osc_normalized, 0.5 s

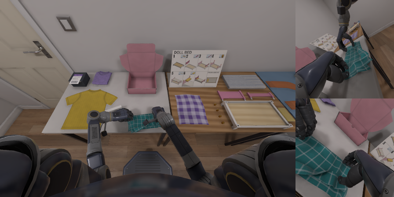R 406 -54 796, 3 1 -100, 98 20 3, 45, tips 15 16 124, 21 76 125, 4 76 125, -13 76 122, -28 78 109. L 384 127 799, 14 -39 -91, -30 86 -42, 5, tips 15 -37 124, 21 -57 125, 4 -57 125, -12 -58 122, -28 -59 110. Base. Head 0 56. Camera 102 0 1486, 56 0 -83, 0 -100 0

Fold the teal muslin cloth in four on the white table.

[-0.043, -0.009, 0.006, 0.000, 0.000, 0.000, -0.36, 0.002, -0.039, 0.000, 0.000, 0.034, 0.000, 0.000, 0.030, 0.000, 0.000, 0.033, 0.000, -0.001, 0.028, 0.000, 0.000, 0.000, 0.000, 0.000, 0.000, 0.000, 0.72, 0.000, 0.000, 0.000, 0.000, 0.000, 0.000, 0.000, 0.000, 0.000, 0.000, 0.000, 0.000, 0.000, 0.000, 0.000, 0.000, 0.000, 0.000, 0.000, 0.000]
